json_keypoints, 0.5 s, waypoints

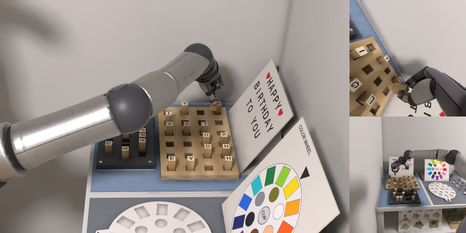R 679 -145 93, 25 -24 -94, 70 72 0, 5, tips 13 26 104, 13 50 106, 6 37 56, -8 34 51. Base. Camera -194 -986 927, 53 60 -60, 77 -64 4
{"arm": {"points": [649.8, -116.6, 206.0, 670.7, -154.0, 93.2, 688.0, -136.0, 93.3], "thumb": [12.5, 26.0, 104.4], "index": [13.0, 50.2, 105.7], "middle": [5.7, 36.8, 56.4], "ring": [-8.3, 33.9, 50.7]}, "base": [0.0, 0.0, 0.000]}

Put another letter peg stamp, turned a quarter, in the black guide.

{"arm": {"points": [579.4, -51.6, 206.7, 573.0, -93.4, 93.9, 592.9, -91.4, 93.8], "thumb": [13.4, 33.3, 102.5], "index": [14.1, 42.4, 103.4], "middle": [5.6, 36.8, 55.9], "ring": [-8.3, 34.9, 50.0]}, "base": [0.1, 0.0, 0.000]}
